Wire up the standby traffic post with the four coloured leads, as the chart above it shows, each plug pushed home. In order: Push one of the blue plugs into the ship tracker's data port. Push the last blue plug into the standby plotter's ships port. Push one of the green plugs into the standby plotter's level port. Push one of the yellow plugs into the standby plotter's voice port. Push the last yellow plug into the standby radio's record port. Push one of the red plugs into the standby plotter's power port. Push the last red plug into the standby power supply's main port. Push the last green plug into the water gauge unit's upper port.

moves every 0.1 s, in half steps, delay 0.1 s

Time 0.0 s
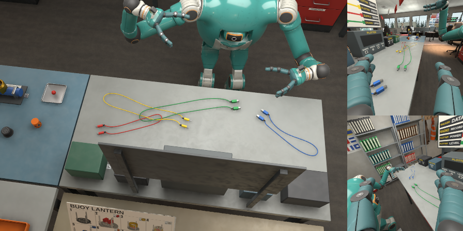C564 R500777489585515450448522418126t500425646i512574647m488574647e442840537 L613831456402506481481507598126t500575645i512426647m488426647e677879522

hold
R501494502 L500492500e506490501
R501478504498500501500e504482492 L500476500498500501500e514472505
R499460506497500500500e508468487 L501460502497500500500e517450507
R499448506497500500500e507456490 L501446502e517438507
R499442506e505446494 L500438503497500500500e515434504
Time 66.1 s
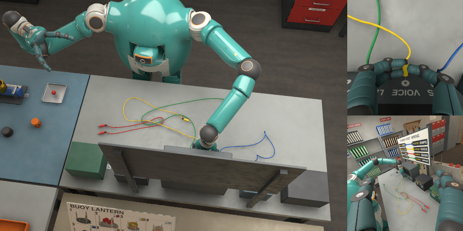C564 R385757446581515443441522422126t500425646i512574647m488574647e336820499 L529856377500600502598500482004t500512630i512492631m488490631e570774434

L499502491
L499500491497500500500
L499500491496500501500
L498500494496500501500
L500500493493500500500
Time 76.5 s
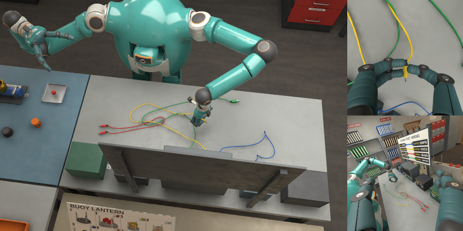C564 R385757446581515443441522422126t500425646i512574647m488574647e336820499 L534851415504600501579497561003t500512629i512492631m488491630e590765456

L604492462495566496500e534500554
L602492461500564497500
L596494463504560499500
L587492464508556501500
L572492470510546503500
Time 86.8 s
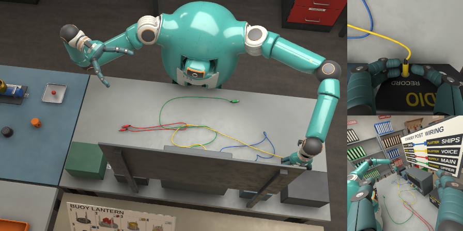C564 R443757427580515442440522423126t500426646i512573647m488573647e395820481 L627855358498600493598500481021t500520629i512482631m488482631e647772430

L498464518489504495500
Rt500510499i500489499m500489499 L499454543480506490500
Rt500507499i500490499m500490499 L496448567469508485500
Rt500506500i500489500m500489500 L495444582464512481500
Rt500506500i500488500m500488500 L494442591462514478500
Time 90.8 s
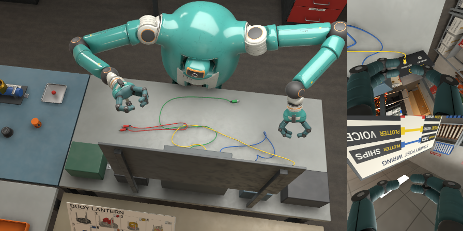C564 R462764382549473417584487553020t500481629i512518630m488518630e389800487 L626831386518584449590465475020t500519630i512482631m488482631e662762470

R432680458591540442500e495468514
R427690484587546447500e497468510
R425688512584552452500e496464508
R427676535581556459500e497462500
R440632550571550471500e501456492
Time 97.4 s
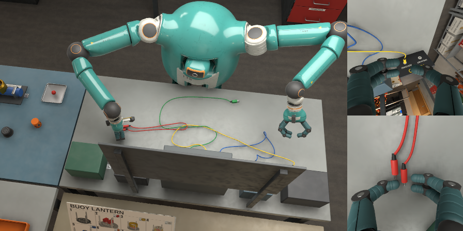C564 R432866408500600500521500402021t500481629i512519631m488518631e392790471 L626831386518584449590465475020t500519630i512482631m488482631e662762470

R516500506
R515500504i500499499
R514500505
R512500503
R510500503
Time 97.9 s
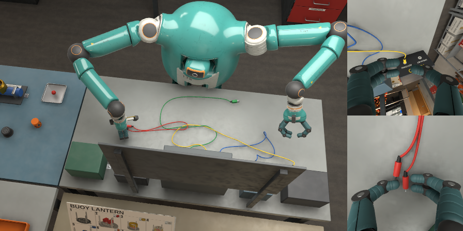C564 R436866410500600500522500402020t500481629i512518630m488518631e393791469 L626831386518584449590465475020t500519630i512482631m488482631e662762470

R506500501
R503500500
hold
hold
hold
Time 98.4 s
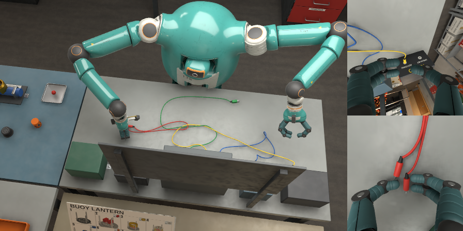C564 R437866410500600500521500402020t500481629i512518630m488518631e393791469 L626831386518584449590465475020t500519630i512482631m488482631e662762470

R502502499500506500500
R506502498498512501500
R506504498498510501500
R503506498500506500500
R500508500
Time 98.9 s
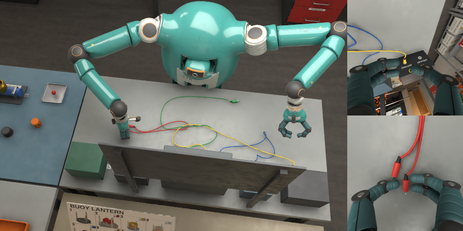C564 R438866410500600500515500401020t500481629i512517630m488518630e393792468 L626831386518584449590465475020t500519630i512482631m488482631e662762470

R500500500500500500500
Ri500501501
hold
hold
hold
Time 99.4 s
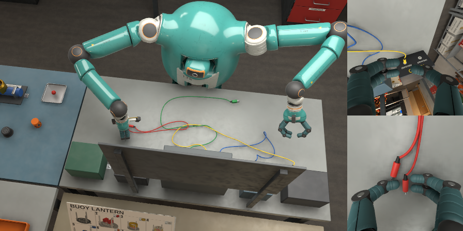C564 R438866410500600499515499401020t500481629i512518630m488518631e393792468 L626831386518584449590465475020t500519630i512482631m488482631e662762470

hold
R501502502
Rt500504500i500496501m500496500
Rt500505500m500495500
Ri500495500m500495500
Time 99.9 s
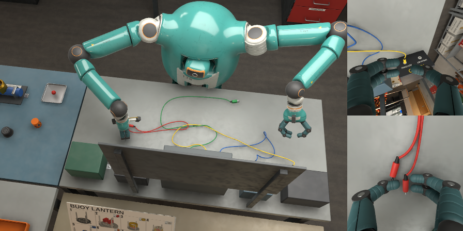C564 R438866410500600499515499401015t500484629i512516631m488516631e393792469 L626831386518584449590465475020t500519630i512482631m488482631e662762470

Rt500504500i500495500m500495500
Rt500503500i500495500m500495500
Rt500503500i500495500m500495500
Rt500499500i500500501m500499500
Rt500502498i500498499m500498499
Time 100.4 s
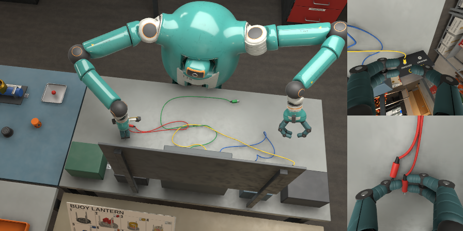C564 R438866410500600499515499401007t500486630i512511631m488511631e393792469 L626831386518584449590465475020t500519630i512482631m488482631e662762470

Rt500504497i500497498m500496498
Rt500506497i500495498m500495498
hold
hold
hold
R500496500t500509495i500493496m500492496
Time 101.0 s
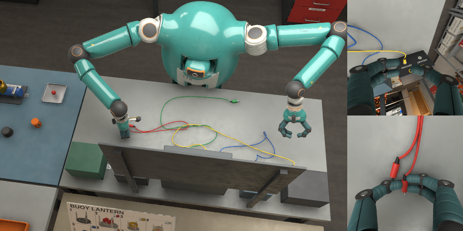C564 R438866410500600499515500401006t500487629i512510630m488510631e393792469 L626831386518584449590465475020t500519630i512482631m488482631e662762470

R500488500t500514492i500489494m500488494
R506476495500496500500t500515490i500488493m500487492
R516466491497490500500t500515490i500488493
R536458484494476502500i500487493
R555456477491462504500
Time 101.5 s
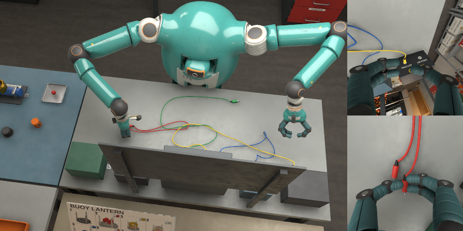C564 R440861409500600499518499402004t500489629i512510630m488510630e393791468 L626831386518584449590465475020t500519630i512482631m488482631e662762470

R575462468488450504500
R589474463488442504500
R598486459488436504500
R600496457491434504500e554516424
R602500456496432505500e564512422
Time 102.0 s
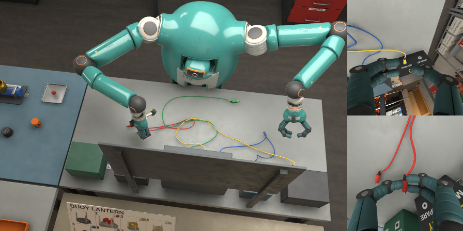C564 R464852399499599486567490427004t500489629i512509630m488510630e404794449 L626831386518584449590465475020t500519630i512482631m488482631e662762470

R602502456502434503500e573510420
R596502458510438503500
R586504462514442505500
R570508464515454504500
R549516469514466502500
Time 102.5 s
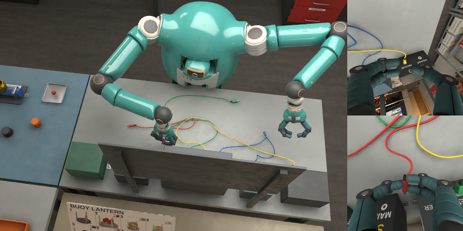C564 R488853389501600491596496472004t500489629i512509630m488510630e422795432 L626831386518584449590465475020t500519630i512482631m488482631e662763470

R529516472508478501500
R513512473503488500500
R503508480
R501506487500500500500
hold
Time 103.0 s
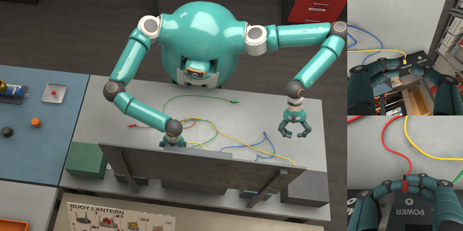C564 R496856382500600499600500491004t500489629i512509630m488510630e434797425 L626831386518584449590465475020t500519630i512482631m488482631e662763470

R499502498500500500500
R500500500
hold
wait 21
R502498496
R505498494502500499500
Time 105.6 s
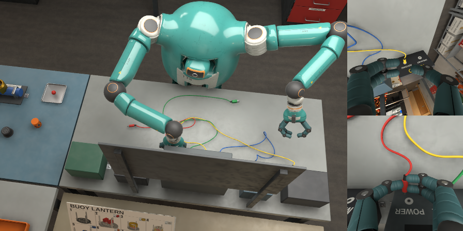C564 R496857381500600499600500491004t500489629i512509630m488510630e434797425 L626831386518584449590465475020t500519630i512482631m488482631e662763470

R507496493
R506496491
R506496491501500502500
R504498492
R503500493498500501500
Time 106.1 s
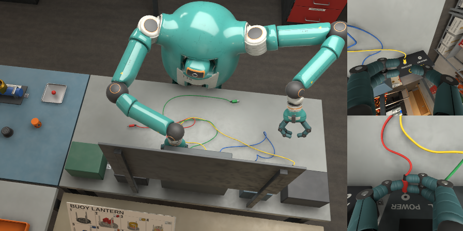C564 R498856379500600500600500491004t500489629i512509630m488510630e437797424 L626831386518584449590465475020t500519630i512482631m488482631e662763470

R500500493496500501500
R500500493494500499500
R499500491493500500500
R499500491491500501500
R499498491491500501500
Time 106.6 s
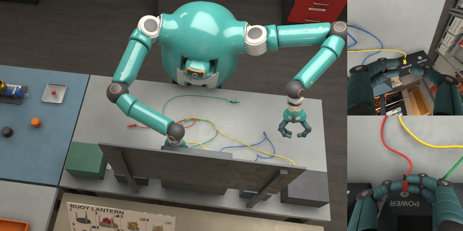C564 R498856377499600495600500491004t500489629i512509630m488510630e437797424 L626831386518584449590465475020t500519630i512482631m488482631e662763470

R497496490491500501500
R498494487491500501500
R497494485
R497496482
R498496480
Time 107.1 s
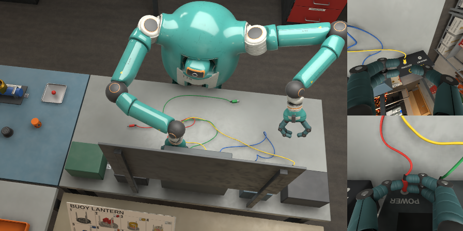C564 R498856376498599490600501491004t500488629i512509630m488510630e436797424 L626831386518584449590465475020t500519630i512482631m488482631e662763470

R496496478
R495496476
R496498478
R500500497
R500498497
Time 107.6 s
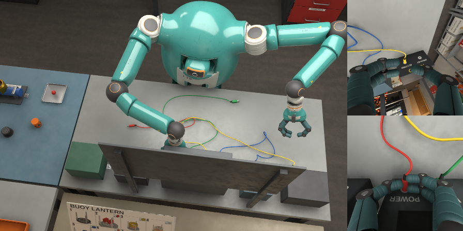C564 R497856375499599488600500491004t500488629i512509630m488510630e436797424 L626831386518584449590465475020t500519630i512482631m488482631e662763470

hold
L500500500
hold
hold
R500496497
R500498500t500515490m500487493
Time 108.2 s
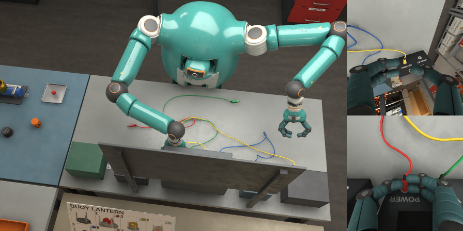C564 R497856375498599489600501491004t500488629i512509631m488510630e436797424 L626831386518584449590465475020t500519630i512482631m488482631e662762470

Rt500510493i500492495m500492495
Rt500500498i500502498m500501498
R500498500t500493501i500508500m500507500
Rt500492501i500509500m500509500
Rt500492501i500508501m500509501
Rt500497500i500504500
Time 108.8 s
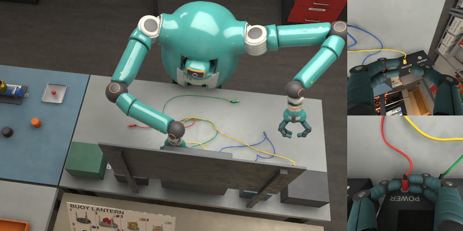C564 R497855375499599489600500491019t500481630i512517630m488517630e436796424 L626831386518584449590465475020t500519630i512482631m488482631e662762470

Ri500501500m500504500
hold
Rm500501500
hold
Rm500498500
hold
R500494500m500498500
R500486503m500498500
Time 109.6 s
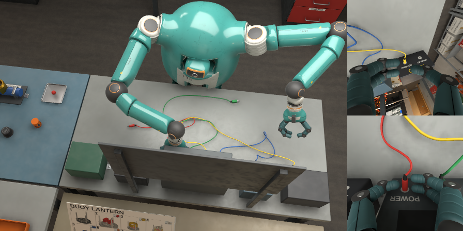C564 R497855375499599489600501491021t500481629i512518630m488519630e436797424 L626831386518584449590465475020t500519630i512482631m488482631e662763470

R500474507
R496468515497504500500
R483474532493514497500
R468484548489526495500
R446496561487542492500
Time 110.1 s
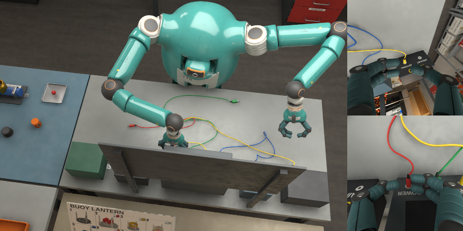C564 R494848382499599484598498480020t500481629i512518630m488518630e428794428 L626831386518584449590465475020t500519630i512482631m488482631e662763470

R426506568486556488500
R414512569491564487500
R410512567499568488500
R411512564509568491500
R411512562516568491500
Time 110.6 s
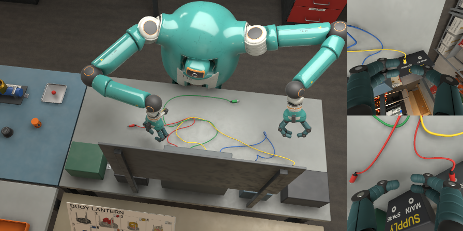C564 R470851400499598481569487429020t500481629i512518630m488518630e405795448 L626831386518584449590465475020t500519630i512482631m488482631e662762470

R414512559520566493500e450478571
R419512556519562496500
R432516549516552496500
R445522540515542497500
R463524524509528499500
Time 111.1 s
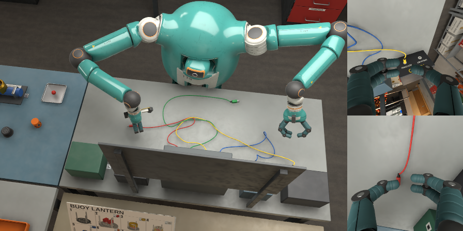C564 R451855413500600497525497403020t500481629i512518630m488518630e395791463 L626831386518584449590465475020t500519630i512482631m488482631e662762470

R481526514504516499500
R490520507
R497514502500502500500
hold
hold
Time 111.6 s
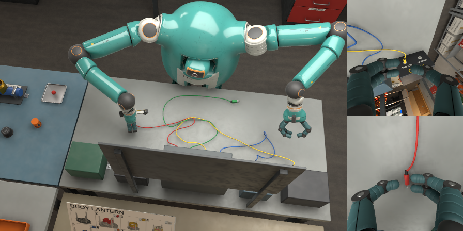C564 R447860416500600500514500401020t500481629i512518630m488518630e393791468 L626831386518584449590465475020t500519630i512482631m488482631e662762470

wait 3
R502502499
R502506499500498500500
R502508496501496502500
R502510496501496502500
R502510499
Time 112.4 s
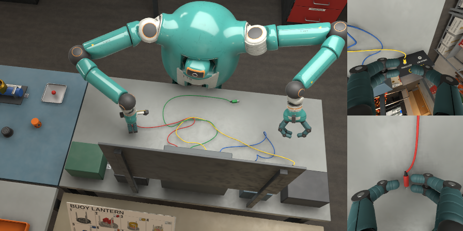C564 R447861416500600500516500401020t500481629i512518630m488518630e393792467 L626831386518584449590465475020t500519630i512482631m488482631e662762470

R503510500500498500500
R500510500
R500512500
R500510500
R500508500
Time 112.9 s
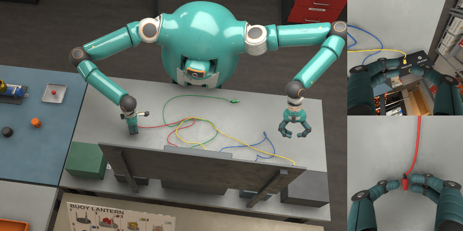C564 R448864415499600500517500402020t500481629i512518630m488518630e394794467 L626831386518584449590465475020t500519630i512482631m488482631e662762470

R500508500
R500508500
R500506500
R500508500
R500510500i500500501
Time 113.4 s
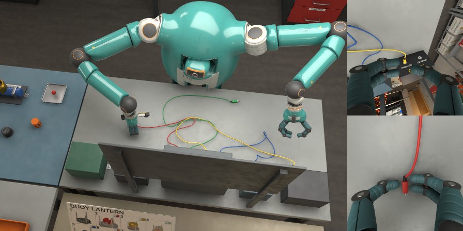C564 R448866415499600500517500402020t500481629i512518630m488518630e394795466 L626831386518584449590465475020t500519630i512482631m488482631e662762470

R500500500m500501501
Ri500501502
hold
R498500501
Ri500501502
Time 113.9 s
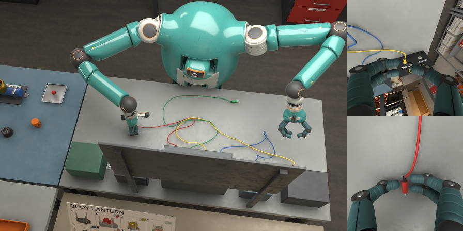C564 R448866415499600500517500402020t500481630i512517630m488518630e394795466 L626831386518584449590465475020t500519630i512482631m488482631e662762470

hold
R500502500
Ri500501501
R500504500t500505500i500495500m500495500
hold
Rt500505500i500495500m500495500
Rt500504500i500495500m500495500
Rt500503500i500496500m500495500
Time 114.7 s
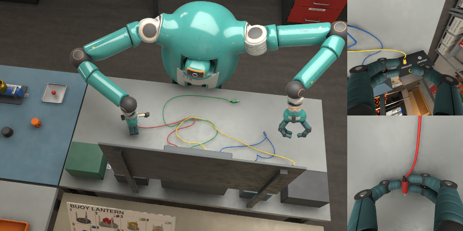C564 R448866415499600500517500402011t500485629i512513630m488513630e394795466 L626831386518584449590465475020t500519630i512482631m488482631e662762470

Rt500498500i500496501m500498500
Ri500496501m500501500
Ri500495500
Ri500495500
Ri500495500
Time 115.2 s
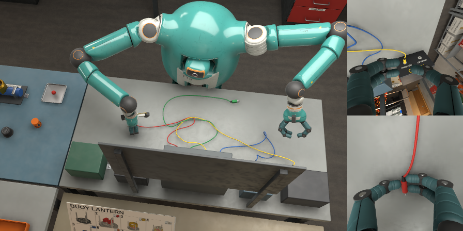C564 R448866415499600500517500402009t500484630i512508630m488512630e394795466 L626831386518584449590465475020t500519630i512482631m488482631e662762470

Ri500495500
Rt500503499i500500499m500499500
Rt500506498i500499499m500497499
Rt500508497i500498498m500495498
hold
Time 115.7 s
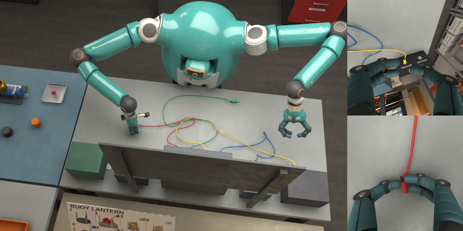C564 R448866415499600500517500402008t500484629i512506630m488512630e394795466 L626831386518584449590465475020t500519630i512482631m488482631e662762470

Ri500496498
hold
hold
R500496500t500507496i500495498m500495498
R500490500t500512493i500491495m500491495
R502478496500494500500t500516490i500488493m500487493
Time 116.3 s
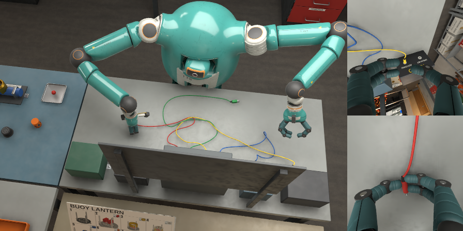C564 R448865415499600500517500402005t500486629i512506630m488511630e394795466 L626831386518584449590465475020t500519630i512482631m488482631e662762470

R506468491502486499500
R513460481502472499500i500487492
R521458470500458497500
R526462464500448497500
R530470459502440499500
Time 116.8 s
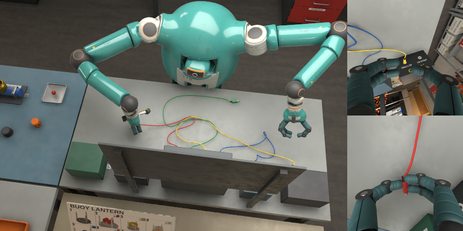C564 R452855409500600500547500412004t500487629i512506630m488511630e397792461 L626831386518584449590465475020t500519630i512482631m488482631e662762470

R530482456502436499500
R531492458500436497500
R531498458500436497500
R530502459502436499500
R528510460499442498500e530504463
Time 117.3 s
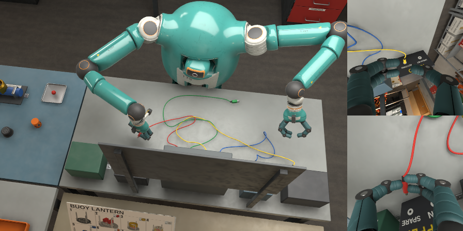C564 R461852398500600501589500455004t500487629i512506630m488511630e405795448 L626831386518584449590465475020t500519630i512482631m488482631e662762470

R523516464499452498500
R515516469499466498500
R507516475500478500500
R502510482500490500500
R499506488
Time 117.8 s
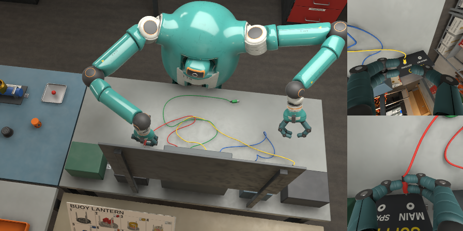C564 R464856390500600500598500482004t500487629i512506630m488511630e410796443 L626831386518584449590465475020t500519630i512482631m488482631e662762470

hold
hold
hold
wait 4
R500500497
R501498494
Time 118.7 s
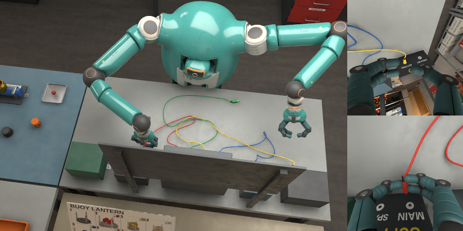C564 R464857389500600500598500482004t500487629i512506630m488511630e410797442 L626831386518584449590465475020t500519630i512482631m488482631e662762470

R501498492502498499500
R502498489
R502498489503500500500
R503498490503500500500
R500498490
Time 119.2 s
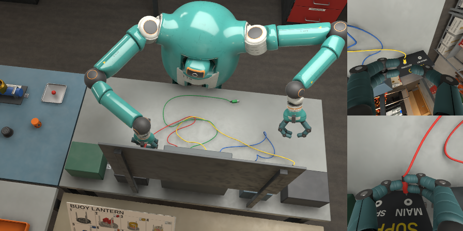C564 R465856386500600502599500483004t500487629i512506630m488511630e413797440 L626831386518584449590465475020t500519630i512482631m488482631e662762470

R500498490502500499500
R502498489
R502498489
R500498490498500501500
R499500491497500502500
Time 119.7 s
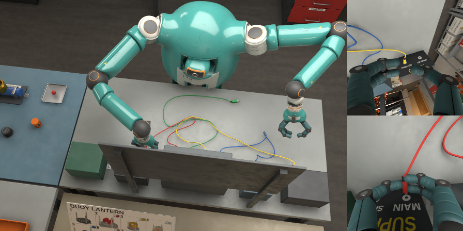C564 R465855383501600503599500483004t500487629i512506630m488511630e414797439 L626831386518584449590465475020t500519630i512482631m488482631e662762470

R498502494496500501500
R498502494493500500500
R500500493493500500500
R503498493493500500500
R504498492491500501500
